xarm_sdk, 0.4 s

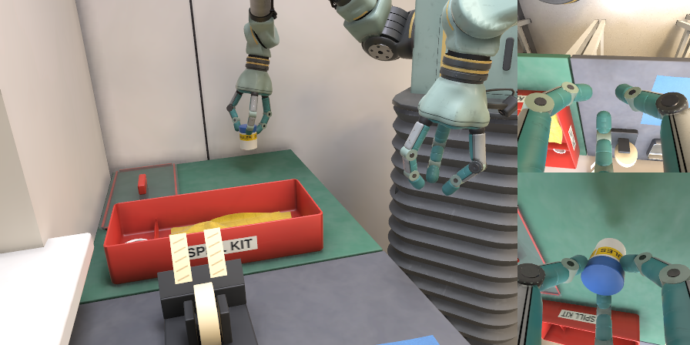R 228 -510 124, 25 -8 -96, -20 97 -13, 39, tips 0 -28 146, 24 14 146, -23 14 146. L 467 26 170, 7 -15 -99, 20 97 -14, 30, tips 0 23 147, 20 -11 146, -20 -11 146. Base. Camera 1101 194 435, -74 -57 -36, -59 80 -7
right.set_servo_cartesian([228.0, -509.6, 124.2, -172.4, 13.2, -166.9])
right.set_gripper_position(233)
right.move_thumb(0.0, -27.7, 145.6)
right.move_index(24.2, 14.0, 145.7)
right.move_middle(-23.1, 13.5, 145.6)
left.set_servo_cartesian([466.6, 25.8, 170.3, -172.0, 5.5, 169.1])
left.set_gripper_position(180)
left.move_thumb(0.0, 23.2, 146.6)
left.move_index(19.9, -11.4, 146.5)
left.move_middle(-19.9, -11.3, 146.3)
base.move(0.0, 0.0, 0.0)

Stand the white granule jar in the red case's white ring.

right.set_servo_cartesian([311.3, -496.4, 159.2, -172.3, 13.2, -170.9])
right.set_gripper_position(144)
right.move_thumb(0.0, -5.5, 135.4)
right.move_index(-4.2, -2.5, 129.4)
right.move_middle(4.3, -3.0, 129.5)
left.set_servo_cartesian([467.2, 25.9, 169.9, -172.0, 5.5, 169.1])
left.set_gripper_position(183)
left.move_thumb(0.0, 23.8, 146.7)
left.move_index(20.3, -12.1, 146.7)
left.move_middle(-20.5, -11.8, 146.5)
